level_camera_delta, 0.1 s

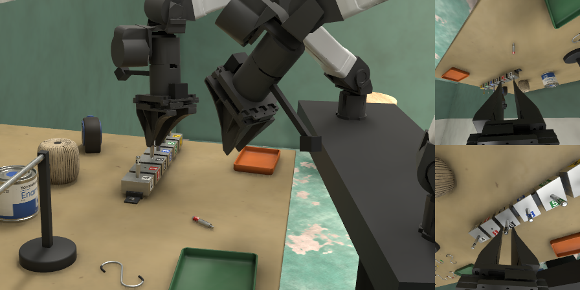R -106 393 1171, 6 98 -17, 76 7 64, 18. L 40 321 945, -45 78 43, -69 0 -72, 24. Camera 461, 1 32 95, 100 -4 0

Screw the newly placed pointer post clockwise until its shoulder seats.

R499500499497543499482 L500500500500500500500
